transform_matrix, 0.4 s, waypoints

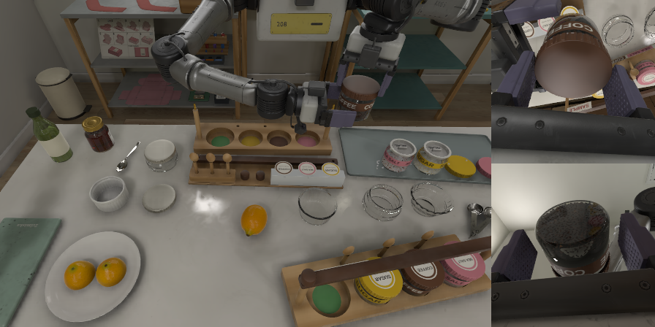R 582 47 247, 13 99 0, -99 13 0, 94. L 584 64 308, 0 0 -100, 46 89 0, 77. Base. Camera 1133 -179 646, -68 -1 -74, -1 100 -1
right matrix: 0.000 -0.991 0.131 0.582 0.002 0.131 0.991 0.047 -1.000 0.000 0.002 0.247; gripper: 0.094
left matrix: -0.886 0.464 -0.001 0.584 0.464 0.886 -0.002 0.064 0.000 -0.002 -1.000 0.308; gripper: 0.077
base: 0.000 0.000 0.000

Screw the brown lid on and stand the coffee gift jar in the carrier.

right matrix: 0.000 -0.994 0.114 0.588 0.002 0.114 0.994 -0.066 -1.000 0.000 0.002 0.247
left matrix: -1.000 0.020 0.001 0.544 0.020 1.000 -0.003 0.024 -0.001 -0.003 -1.000 0.304; gripper: 0.067
